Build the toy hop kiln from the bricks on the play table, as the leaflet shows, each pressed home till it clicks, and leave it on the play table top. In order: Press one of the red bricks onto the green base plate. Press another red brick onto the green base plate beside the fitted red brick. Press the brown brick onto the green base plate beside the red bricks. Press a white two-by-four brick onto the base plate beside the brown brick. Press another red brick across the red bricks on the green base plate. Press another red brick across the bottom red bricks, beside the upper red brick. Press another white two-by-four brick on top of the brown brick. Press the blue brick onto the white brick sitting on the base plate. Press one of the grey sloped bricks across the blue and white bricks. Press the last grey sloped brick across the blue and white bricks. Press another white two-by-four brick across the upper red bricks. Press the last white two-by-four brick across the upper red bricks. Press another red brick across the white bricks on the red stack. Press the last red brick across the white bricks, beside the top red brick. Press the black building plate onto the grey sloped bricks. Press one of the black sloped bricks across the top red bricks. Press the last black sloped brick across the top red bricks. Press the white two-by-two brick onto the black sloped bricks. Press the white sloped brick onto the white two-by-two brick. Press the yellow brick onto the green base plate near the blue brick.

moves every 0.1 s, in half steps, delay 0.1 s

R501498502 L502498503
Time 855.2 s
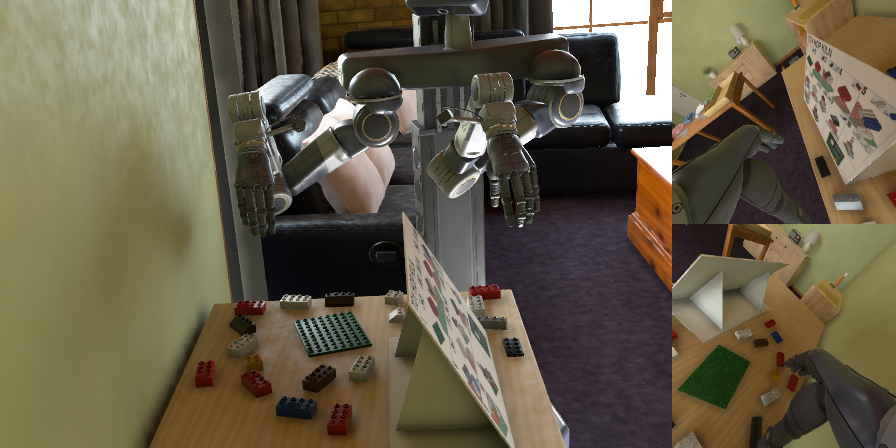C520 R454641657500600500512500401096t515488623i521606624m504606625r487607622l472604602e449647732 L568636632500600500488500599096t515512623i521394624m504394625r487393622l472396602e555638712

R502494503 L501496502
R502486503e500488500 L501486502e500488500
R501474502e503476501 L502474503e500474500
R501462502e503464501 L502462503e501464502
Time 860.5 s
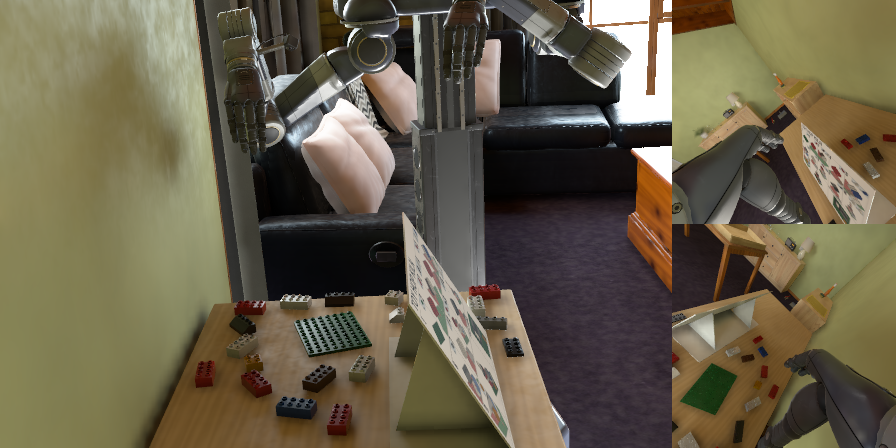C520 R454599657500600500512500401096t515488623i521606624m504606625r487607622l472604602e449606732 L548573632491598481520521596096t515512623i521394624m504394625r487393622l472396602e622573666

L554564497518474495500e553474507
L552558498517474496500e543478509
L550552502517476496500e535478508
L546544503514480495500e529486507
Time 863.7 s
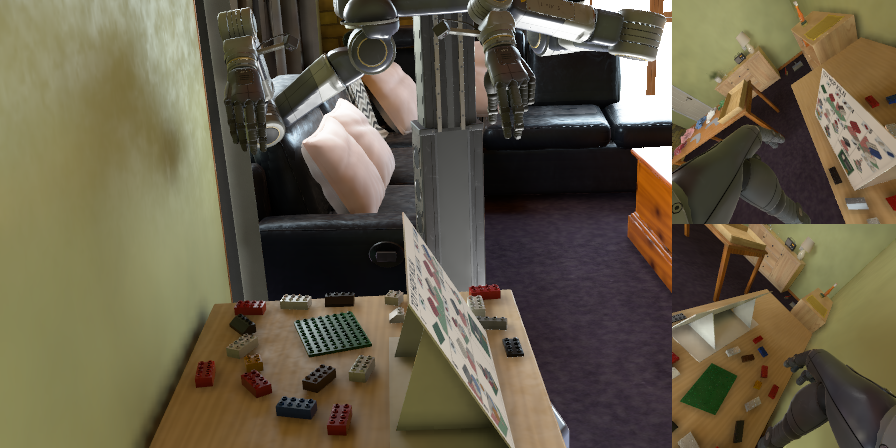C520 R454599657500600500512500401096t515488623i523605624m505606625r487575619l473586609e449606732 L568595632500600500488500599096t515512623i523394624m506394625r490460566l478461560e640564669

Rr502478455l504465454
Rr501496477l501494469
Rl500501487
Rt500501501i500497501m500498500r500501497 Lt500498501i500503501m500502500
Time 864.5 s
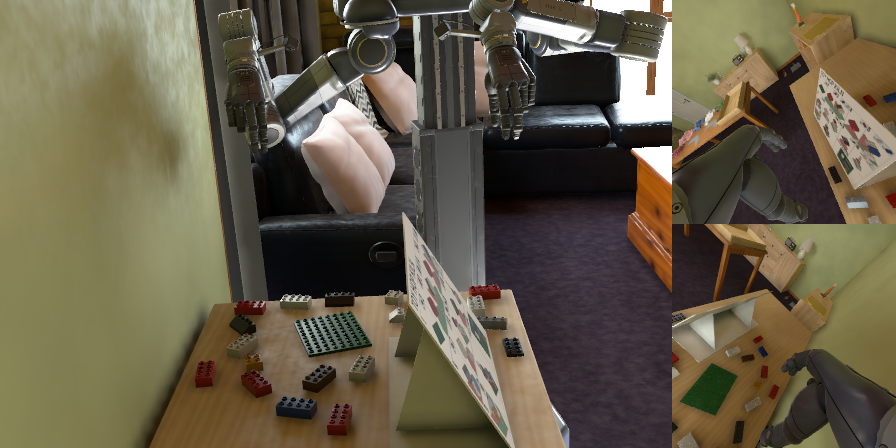C520 R454600657500600500512500401083t515497624i523593626m506596625r490540566l479539560e449606732 L568596633500600500492500600081t515502624i523407626m506404625r490460566l478461560e641565669

R522550480498496501500t500507501i500497500m500499500l500501499 L534554542500542500500t500494501i500503500m500501500r500500499
R527566476498496501500t500501500i500500499m500499500 L540572550501554502500t500501500i500500499m500501500r500501500e590560550
R530576472500494500500t499500500i500499500 L541582556501560502500t500496500i500501500m500503500r500501500e593566564
R530580472500494500500t500499500 L543586558500560500500t500486500i500506501m500508500r500500498l500499498e589568577
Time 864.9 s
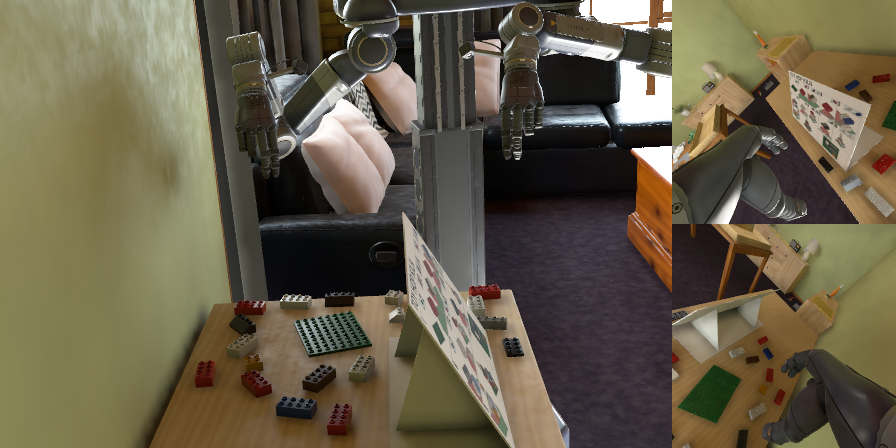C520 R459613651500600500516500401076t515502625i524593625m506593625r490540566l478539559e454614731 L575609642500600501527499596077t515499625i524407625m506408625r490460566l478461559e656575676

R528582471498494501500i500499500 L540588558500560500500t500500499i500501500m500499500r500499500l501500500e579570586
R528582471498494501500 L540586558501560502500e570560595
R527584472498496501500e558550489 L540586558501560502500r500500501l500500501e561548599
R528582471498496501500e560548488 L541586556498560501500e550534594
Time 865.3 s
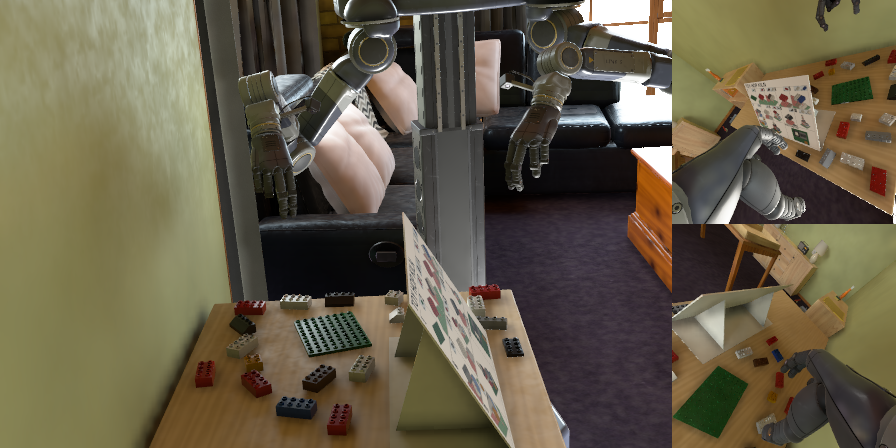C520 R465632644500600500520500402076t515501625i524592625m506592625r490540566l478539559e463624731 L584629655500600501567499574074t515497624i524409625m506408625r490460566l479461559e674590695

R528582473500494500500 L541588556498562501500t500501500
R523582477 L541588556500562500500
R516584484498498501500 L540588555500560500500
R510584490498498501500 L540588555500560500500
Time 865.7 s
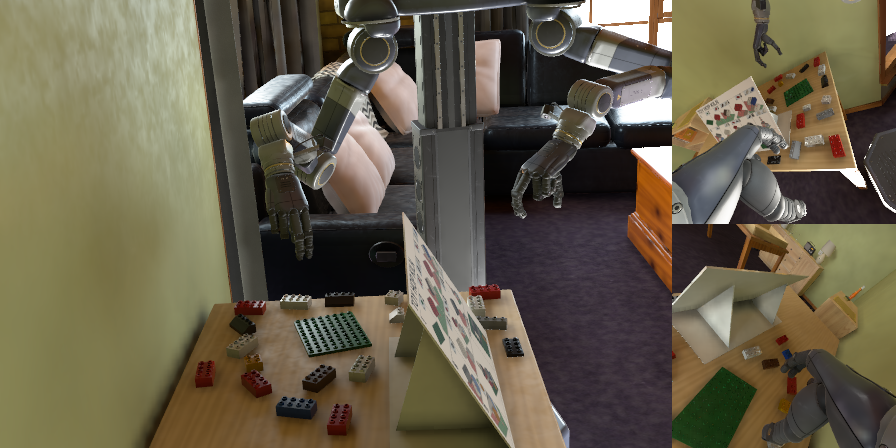C520 R471651638500600500523500403076t515501625i524592625m506592625r490540566l478539559e475632730 L593649667500600501593500536076t515499624i524408625m506407625r490460566l478461559e683596714

R504582495e557526502 L540588555499562498500
R500582500e567528495 L540588555499560498500
R501582502e559522498 L535586547500552500500
R502578503 L527582539500542500500
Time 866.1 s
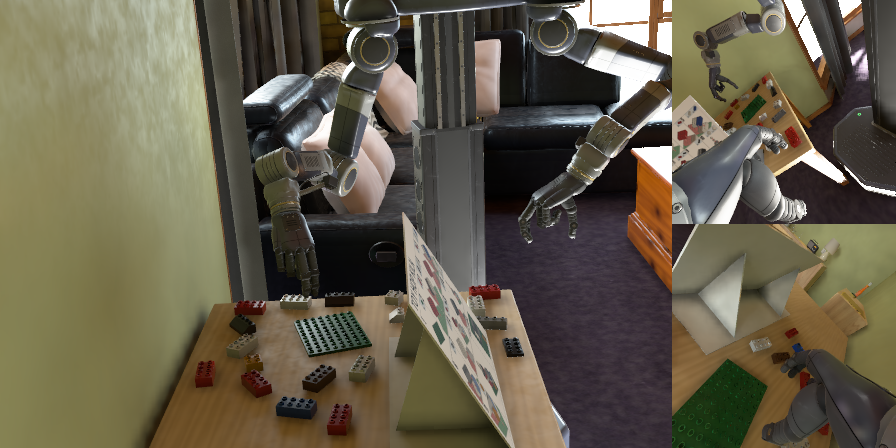C520 R471670637500600500524500403076t515501625i524592625m506592625r490540566l478539559e488639730 L602669679500600501600500493076t515499624i524408625m506407625r490460566l478461559e684600722

R499564503 L518568526498528501500
R498550504 L509552513497514499500
R499530503 L503534505499506498500
R498514501 L501516502
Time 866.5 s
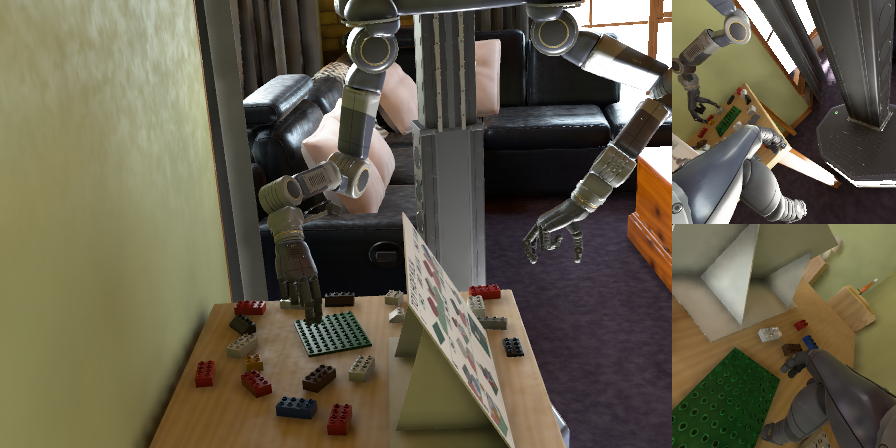C520 R472683637500600500524500403076t515501625i524592625m506592625r490540566l478539559e495641731 L605683684500600500597500475076t515499624i524408625m506407625r490460566l478461559e681605724

R500504500 L498506501
R501500502
hold
hold
L501498502
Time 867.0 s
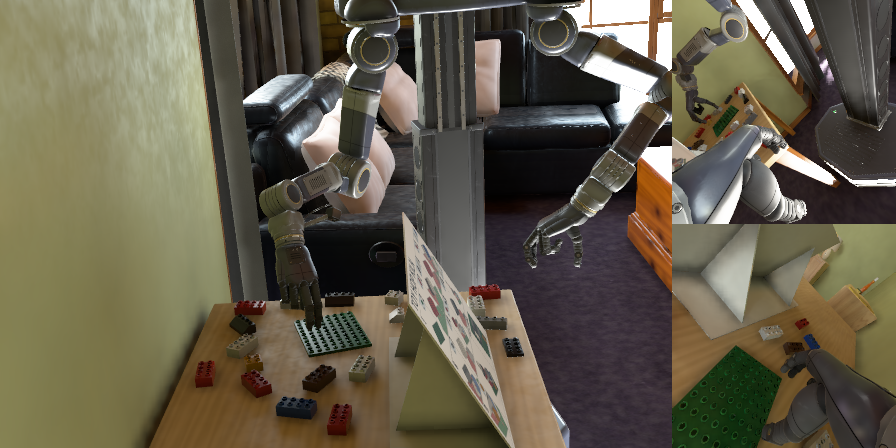C520 R471684637500600500524500403076t515501625i524592625m506592625r490540566l478539559e495641731 L605685683500600500597500474076t515499624i524408625m506407625r490460566l478461559e681606723

hold
R499498503
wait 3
B499494504
B498480513
B498466523
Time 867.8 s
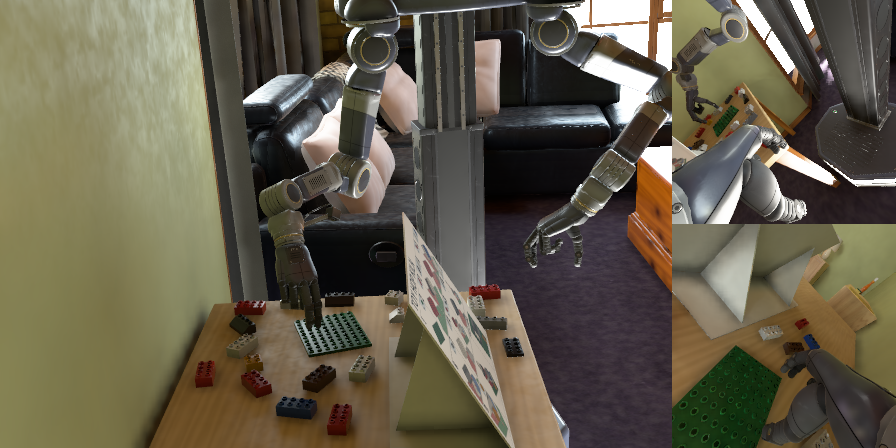C520 R471684637500600500524500403076t515501625i524592625m506592625r490540566l478539559e494641731 L605684684500600500597500475076t515499624i524408625m506407625r490460566l478461559e680606724

B498460527
B497464524
B498477515
B500490507
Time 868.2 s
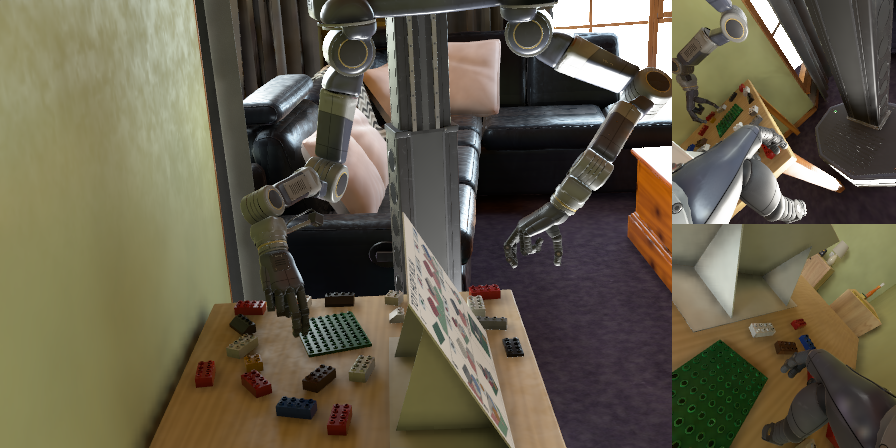C520 R463685630500600500531500405076t515501625i524592625m506592625r490540566l478539559e481641725 L593684686500600500598500482076t515499624i524408625m506407625r490460566l478461559e666606731

B502489508
B504476516
B506461524
B507450529
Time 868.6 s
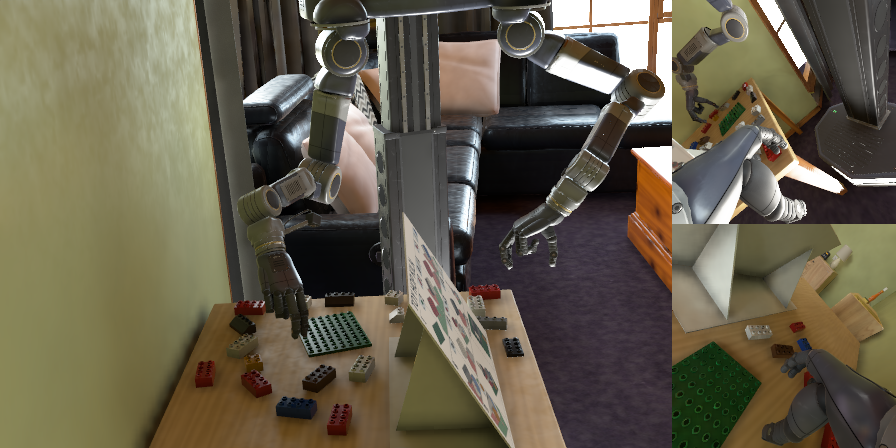C520 R464683625499600499535500406076t515501625i524592625m506592625r490540566l478539559e475641720 L592685686499600500599501486076t515499624i524408625m506407625r490460566l478461559e660606734

B508444533
B509443535
B509446533
B507454529
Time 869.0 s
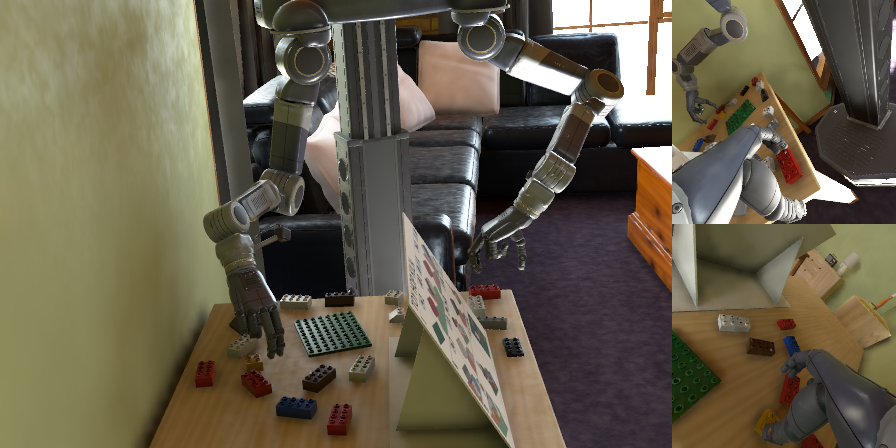C520 R451684608500600500544500410076t515501625i524592625m506592625r490540566l478539559e456641705 L572684681500600500600500495076t515499624i524408625m506407625r490460566l478461559e639606736

R506496504 B505465523
B503477515
hold
hold
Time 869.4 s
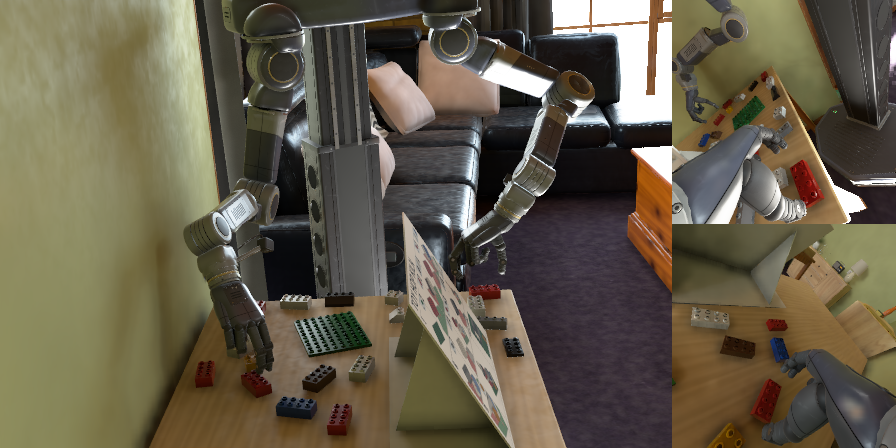C520 R447684595500600500550500414076t515501625i524592625m506592625r490540566l478539559e444641692 L562684677500600500600500503076t515499624i524408625m506407625r490460566l478461559e624606737

hold
hold
hold
hold
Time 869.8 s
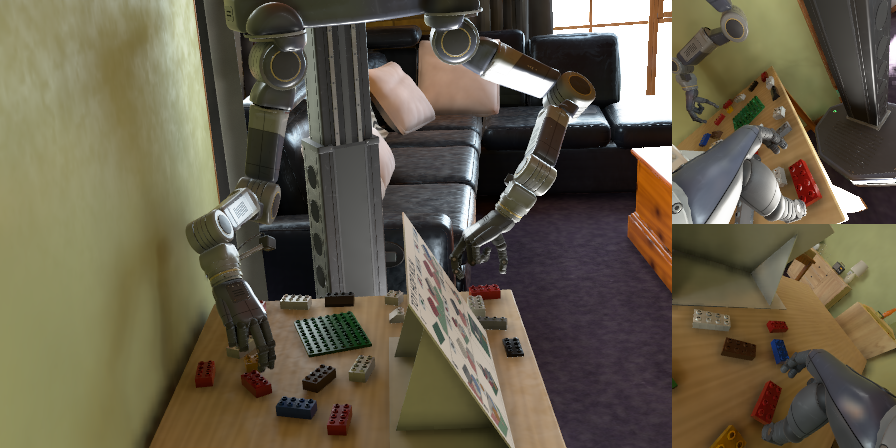C520 R448684596500600499550500414076t515501625i524592625m506592625r490540566l478539559e444641693 L564684678500600500600500503076t515499624i524408625m506407625r490460566l478461559e624606737

hold
hold
hold
R501502502 L501504502
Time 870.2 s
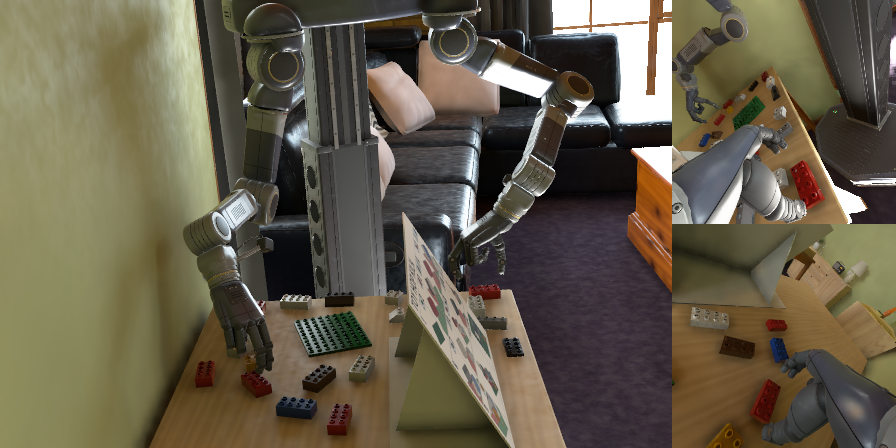C520 R447684596500600500550500414076t515501625i524592625m506592625r490540566l478539559e444641692 L563684677500600500600500503076t515499624i524408625m506407625r490460566l478461559e624606737

R500508500 L501508502
R499522498500498500500 L503516503
R499534498 L508520504
R498538501 L511518503
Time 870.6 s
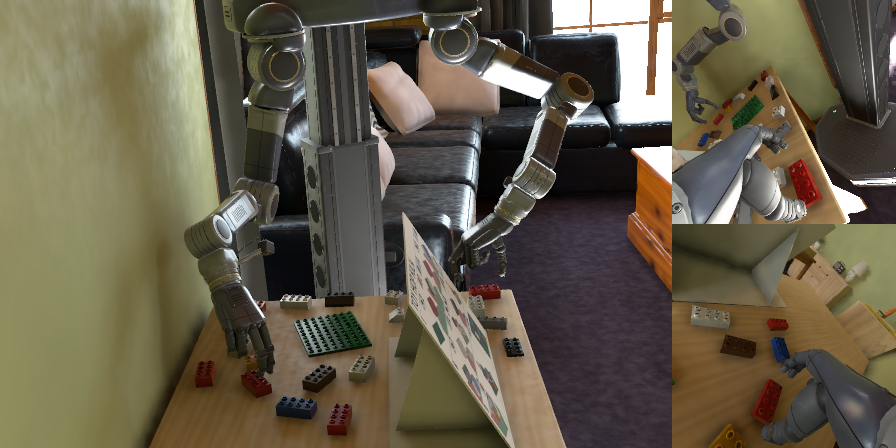C520 R448687595500600500551500414076t515501625i524592625m506592625r490540566l478539559e444641692 L563686678500600500600500502076t515499624i524408625m506407625r490460566l478461559e624607737

R498536501t500502500i500495500m500496500 L511510503
R501526502t500503500i500494500m500495500 L507504502
R501512502t500503500i500494500m500495500
R501504502t500503500i500494500m500495500
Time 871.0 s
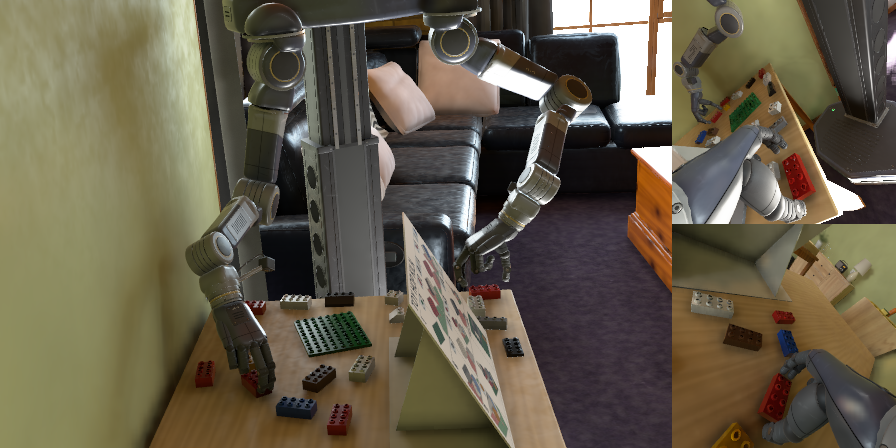C520 R447694595500600500551500414071t515503625i524588625m506589625r490540566l478539559e445641692 L565689678500600500600500503076t515499624i524408625m506407625r490460566l478461559e623608738

Rt500503500i500494500m500495500
Rt500503500i500495500m500495500
Rt500503500i500499500m500495500
Rt500498500m500495500
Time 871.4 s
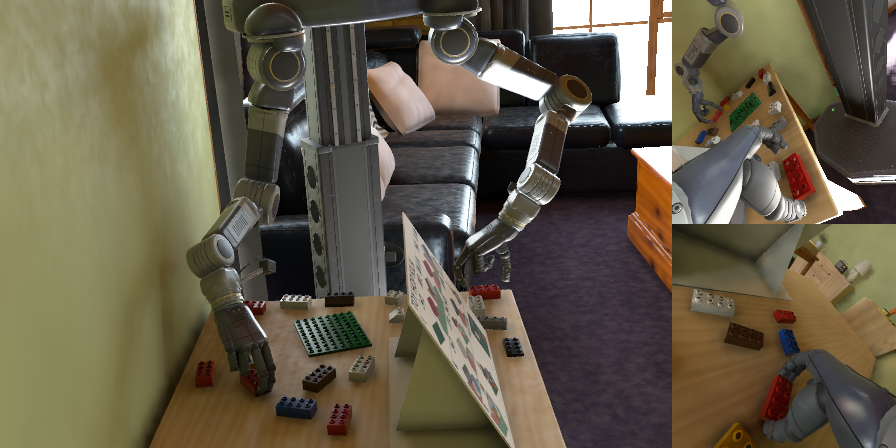C520 R448695595500600500551500414062t515505625i524582625m506583625r490540566l478539559e445641692 L565689678500600500600500503076t515499624i524408625m506407625r490460566l478461559e623608738

Rt500505500i500497500m500498499
Rt501520499i499490499m500492498r500501498l501500498
Rt502534495i499485498m500487496r500500497
R502490506500496500500t502536494i498483497m500485496r500500497l501500497
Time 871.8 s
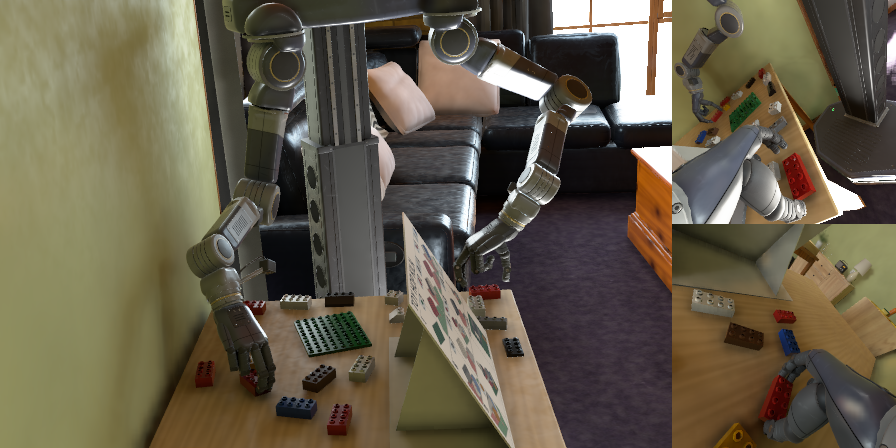C520 R448695595500600500551500414059t515507625i524580625m506581625r490541565l479539558e445641692 L565689678500600500600500503076t515499624i524408625m506407625r490460566l478461559e623608738

R508480512500490500500t502536493i498481497m500482496r500500497
R521464527500476500500i498480497r500500497l500500498
R537452542500460500500r500500497l500500498e519504506
R549458558500446500500r500500497l500501498e532506506
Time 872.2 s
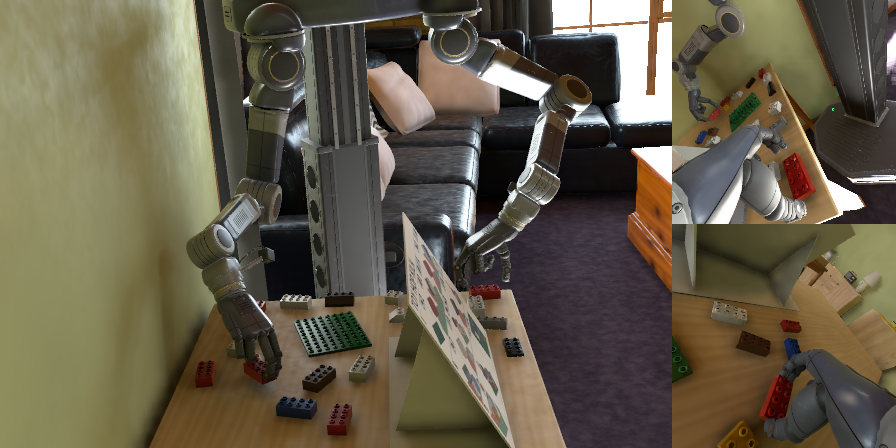C520 R450691598500600500559500419058t515508625i524580625m506580625r490540561l479540556e446641693 L565689678500600500600500503076t515499624i524408625m506407625r490460566l478461559e623608738

R559474569500434500500
R563488574500430500500t502536493r500501497l500501498
R564496573502428499500
R562500572502430499500
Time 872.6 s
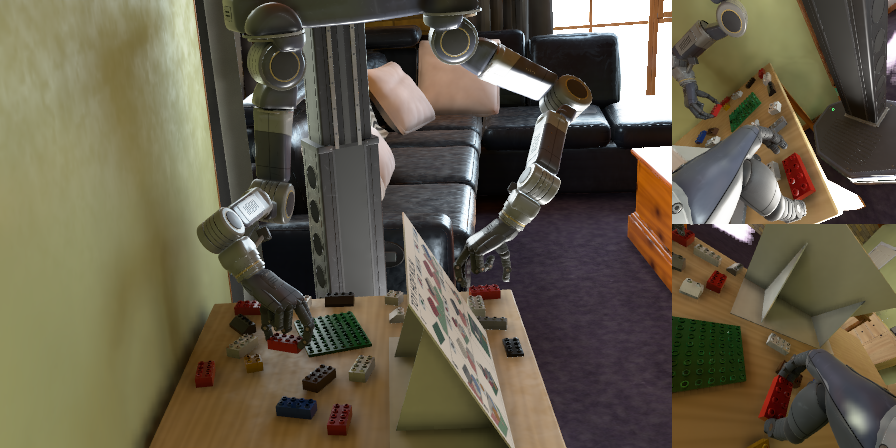C520 R462684612500600499589500454058t515507624i524580625m506580625r490540558l479541553e452643695 L565689678500600500600500503076t515499624i524408625m506407625r490460566l478461559e623608738

R559500569502434499500r499501499l500501499
R552502561502442499500
R542504551502452499500
R530516539502466499500r500502499l500500499
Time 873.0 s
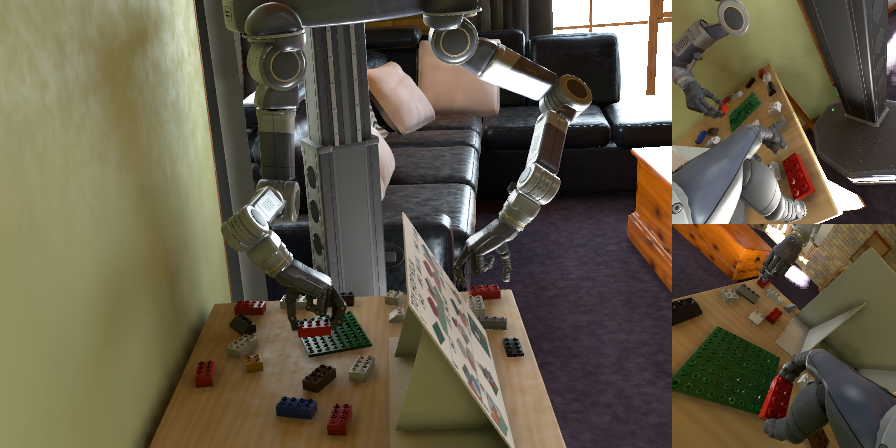C520 R476684628500600499600500506058t515507624i524580625m506580625r490542556l478542551e456643697 L565689678500600500600500503076t515499624i524408625m506407625r490460566l478461559e623608738

R519526525500476500500
R511524515500486500500
R504516507500494500500
R501508504
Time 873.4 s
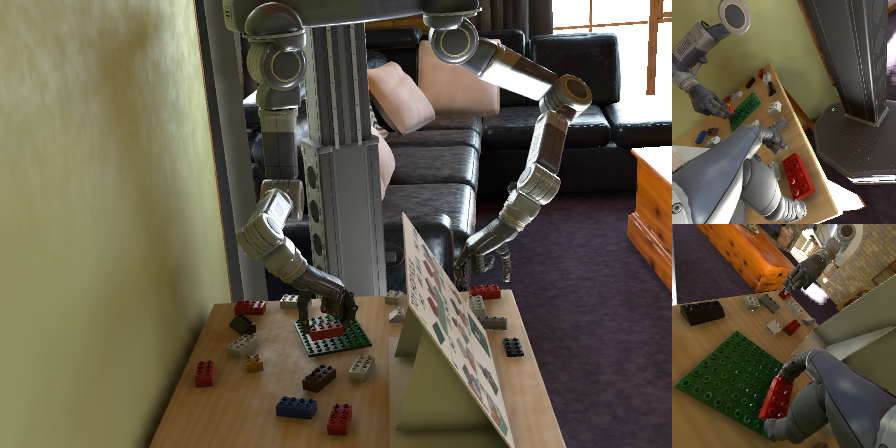C520 R480689632500600499598500522058t515507624i524580625m506580625r490543556l478542551e459643698 L565689678500600500600500503076t515499624i524408625m506407625r490460566l478461559e623608738

hold
hold
hold
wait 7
R503508501502502499500
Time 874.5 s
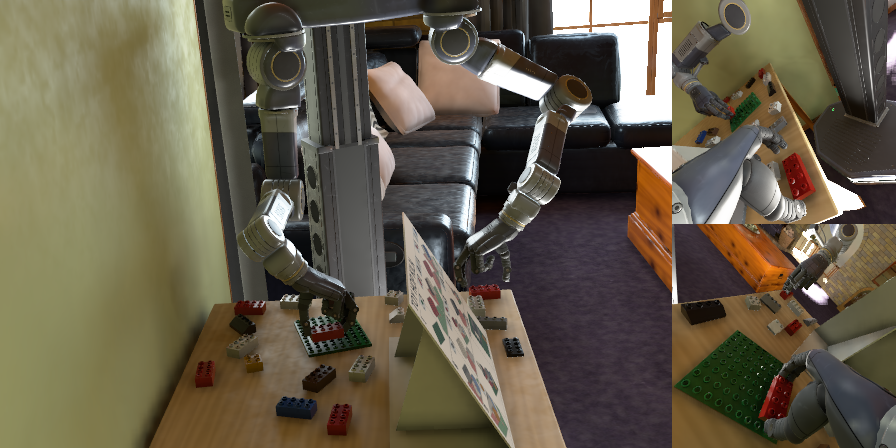C520 R480690633500600499597500522058t515507624i524580625m506580625r490543556l478542551e459643698 L565689678500600500600500503076t515499624i524408625m506407625r490460566l478461559e623608738

R504516501504504499500
R504512501
R500506500
hold
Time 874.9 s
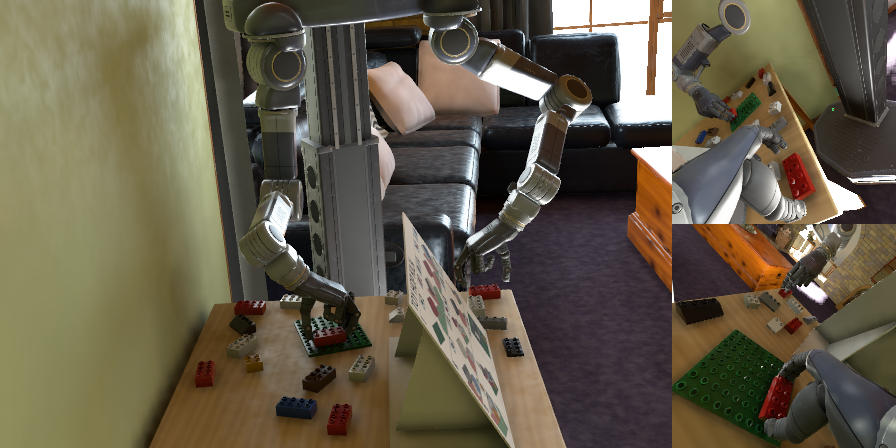C520 R481692632501600501598499521058t515507624i524580625m506580625r490543556l478542551e458643698 L565689678500600500600500503076t515499624i524408625m506407625r490460566l478461559e623608738

R496502501
R496506501
R498510501
R498516501
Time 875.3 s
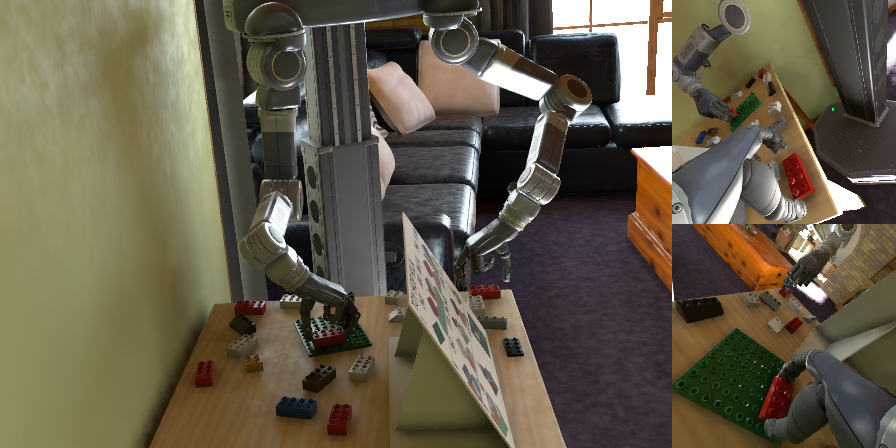C520 R481693632501600501598499521058t515508624i524580625m506580625r490543556l478542551e458643698 L565689678500600500600500503076t515499624i524408625m506407625r490460566l478461559e623608738

R499522503
R498526501
R498526501
R498524501
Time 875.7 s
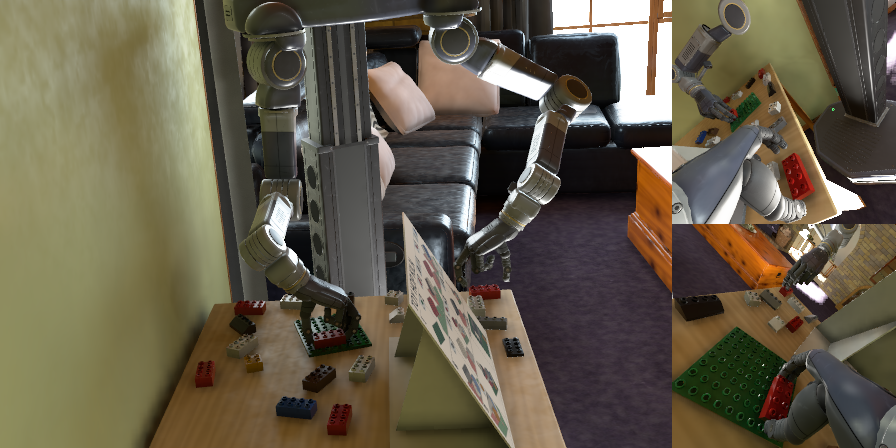C520 R481694632501600501598499521057t515507624i524579625m506579624r490543556l478542551e458643698 L565689678500600500600500503076t515499624i524408625m506407625r490460566l478461559e623608738

hold
hold
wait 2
R496512501t501519499i499491499m500492499 L499504498
R496506501t499500500i500499500m500499500 L500510500
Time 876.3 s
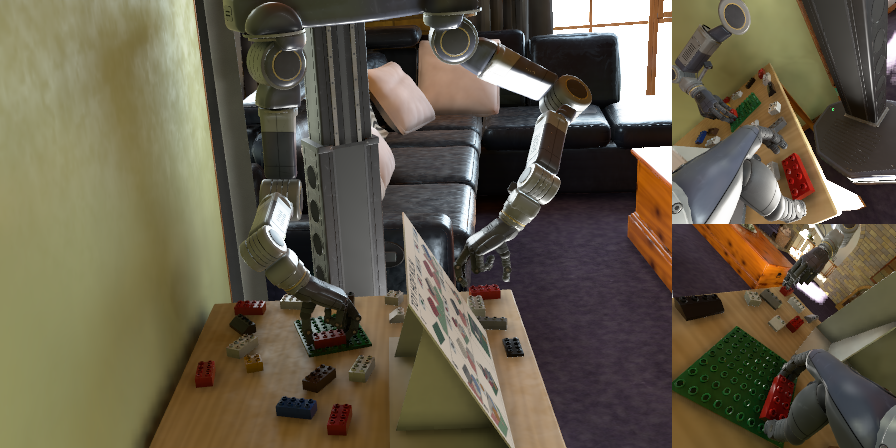C520 R481694632501600501598499521058t515507624i523579625m507579624r490543556l478542551e458643698 L565689678500600500600500503076t515499624i524408625m506407625r490460566l478461559e623608738

R498502501t500498500i500501500m500501500 L500518500500498500500
R498498501t500498500i500502500m500502500 L501524502t500494500i500505500m500504500
Rt500497500i500504500m500504500 L499520503i500506500m500505500
R499494503t500495500i500510500m500509500r500499502l500499501 L497512503t500494500i500506500m500505500
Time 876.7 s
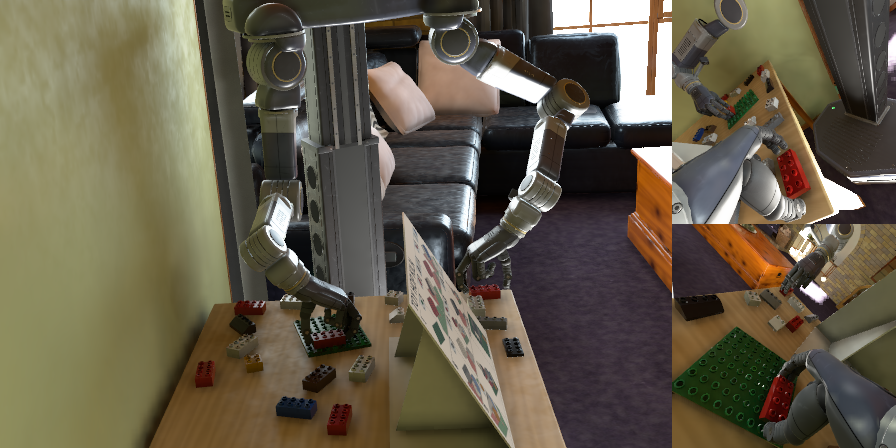C520 R481694632500600501598499521063t515503624i524581625m507582625r490543556l478542551e458643698 L566694678500600500600500503071t515496624i524411625m506410625r490460566l478461559e622610738

R499488503i500511500m500510500r500496504l501497503 L499506503t500494500i500506500m500505500
R497480499500498500500t500499500i500507500r500499505l500499504 Lt500495500i500506500m500505500
R496474482500488500500t500501500r500499503l501499503e444494470 Lt499500500i500501500m500505500
R493472466500476500500t501502500r500501504l501500505e408486440 Lt500498500i500501500m501500500
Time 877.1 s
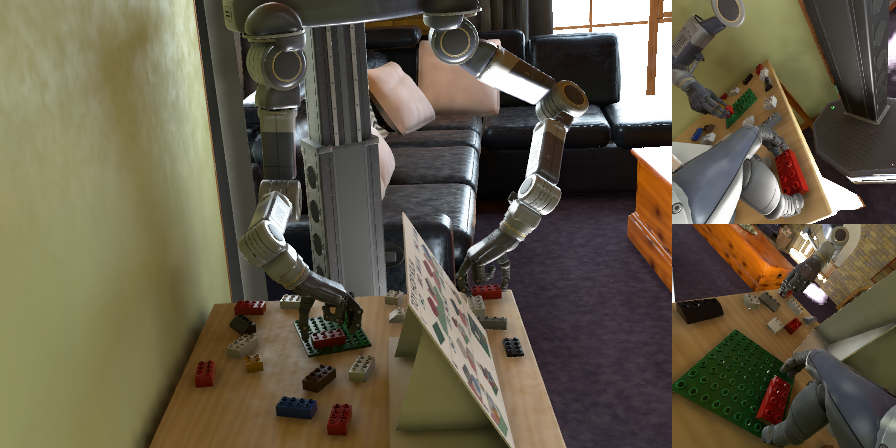C520 R481691632501600501597499522078t514499624i524592625m507592625r490541560l478540554e458643697 L566695678500600500600500503061t515492624i524416625m506415625r490460566l478461559e621611738

R488482445500462500500e396468397 Lt501484499i499507500m500505499r500500499l501500499
R487494424499452498500t500501500m500500501r500501503l500500504 Lt502471496i499513499m500511498r500500497l501500497
R486498408499444498500r500500502l500500502 Lt503463492i498518498m500517496
R486498401497438499500 Lt503465493r500500497l501500497
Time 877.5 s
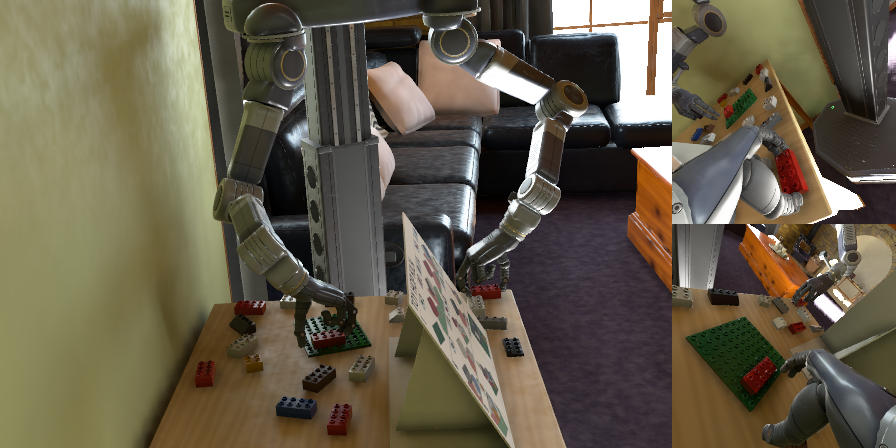C520 R479688618500600501586499552077t515501624i524592625m507592625r490542564l478539559e437636676 L566695678500600500600500503058t515489624i524416625m506416625r490460564l479461557e621611738

R489496409497442499500r500499501 L495494504t503465492i498520497m499519496r500500497
R491498423497452499500 L489488504m499518496r500500497l500500498
R494502449497468499500r500499501 L466468505500498500500r500500497l500500498
R496506476498484501500 L437446506500496500500e511484482
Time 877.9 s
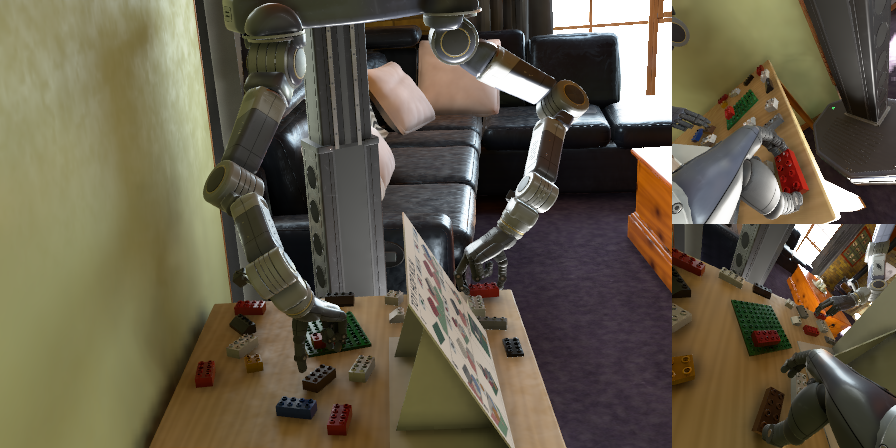C520 R477688598501600501558499581076t515501624i524592625m507592626r490541565l478539560e440620645 L564693678500600500600500504057t515489624i523417625m506416625r490460560l479461555e621611738

R496506493498492501500 L411434504500496500500t502464492r500499497l500499498
R496502499 L391430502500494500500
L383444497500492500500
L383464490500492500500i499520498r499499499l500499499
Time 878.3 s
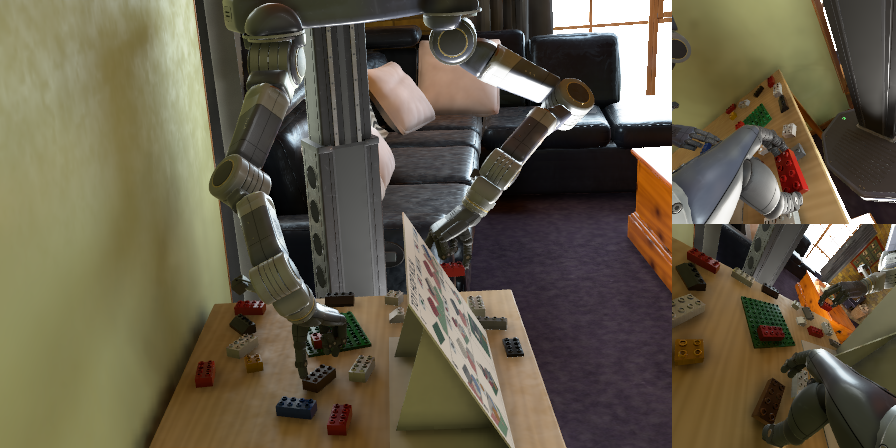C520 R476689596501600500554500584076t515501624i524592625m507592626r490540566l478539560e444616640 L543679678500600500600500507057t515489624i523417625m506416625r491459557l479460552e623609732

L387482483501494502500
L391494477499494503500
L396500465498492501500r500499499l500499499
L401500455500492500500
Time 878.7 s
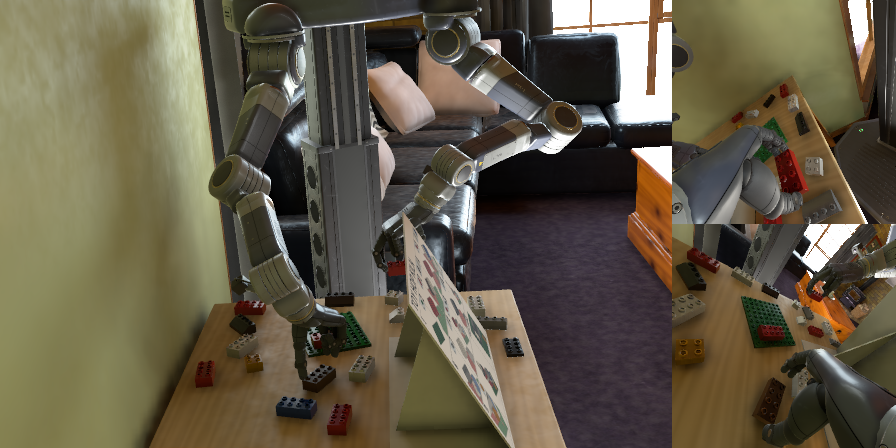C520 R476689596500600500554500584076t515501624i524592625m507592626r490540566l478539560e444616640 L518676673500600500599500512057t515489624i524417626m506416625r490459557l478459552e612618716

L406500447500492500500
L410502437498492501500e422508423
L415502429498492501500e425492420
L422500423498492501500e426482423
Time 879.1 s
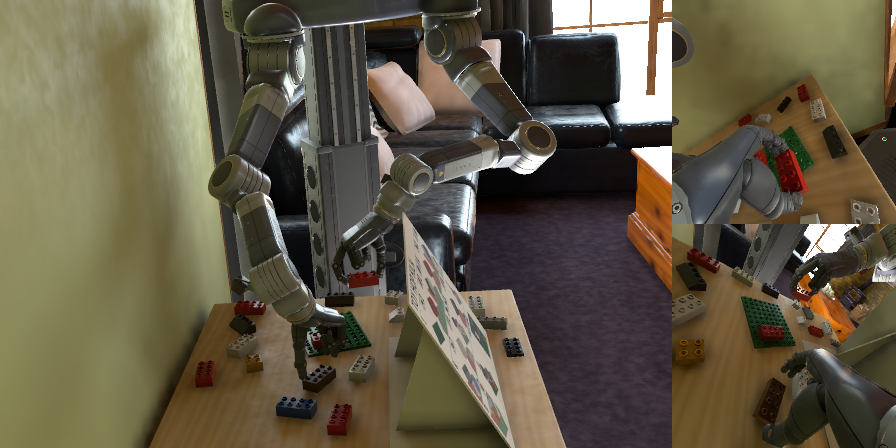C520 R476689596500600500554500584076t515501624i524592625m507592626r490540566l478539560e444616640 L497676661501600500598499518057t515489624i524417626m506416625r490458556l478458551e594624700

L431498426499494503500
L442498433499494503500
L457498447
L470500461
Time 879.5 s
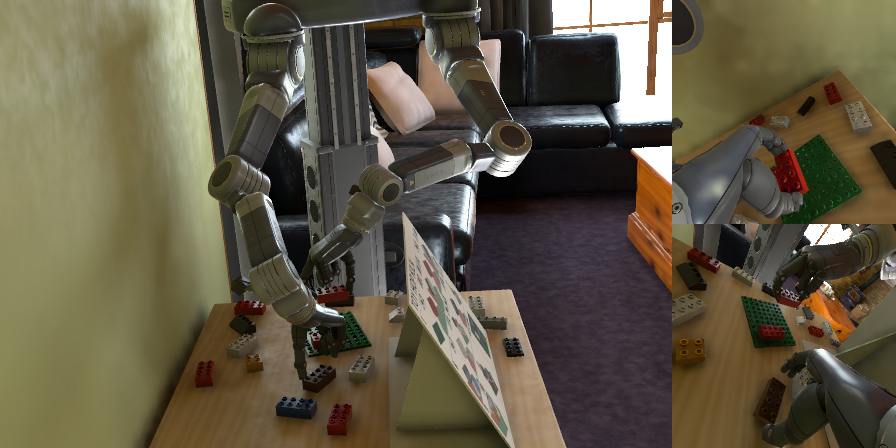C520 R476689596501600500554500584076t515501624i524592625m507592626r490540566l478539560e444616641 L483676647500600501598499522057t515489624i524417626m506416625r490458556l478458551e578620685

L485510473498498501500
L494524487
L499536496498498501500
L501544502
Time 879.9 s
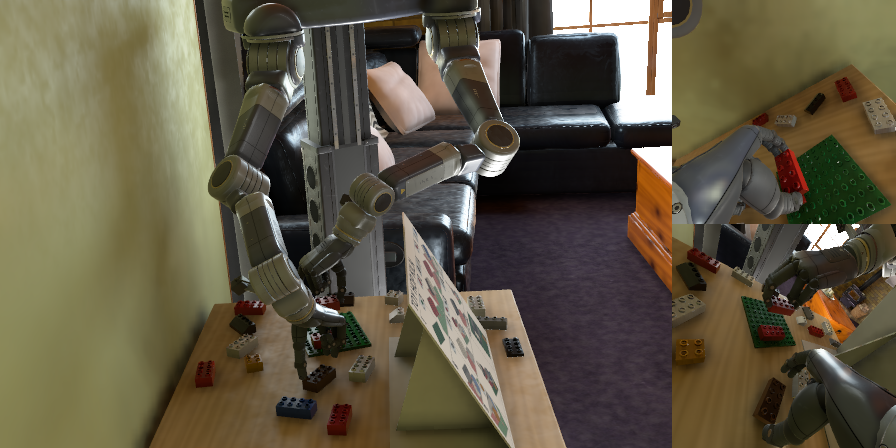C520 R476689596501600500554500584076t515501624i524592625m507592626r490540566l478539560e444616641 L478680640500600500597500523057t515489624i524417626m506416625r490458556l478458551e571618682

L503536501
L501520502
L501508502
hold
